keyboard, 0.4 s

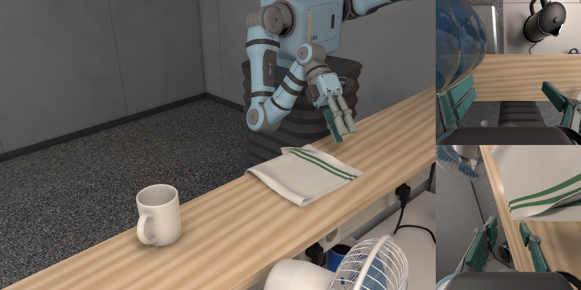R 282 426 910, 21 67 -71, -16 74 66, 44. L 672 286 1068, 0 100 0, -79 0 -62, 120. Camera 511, -3 44 90, 100 6 0

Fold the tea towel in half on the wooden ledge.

R> a17 f5 w9 k2 q28 j22
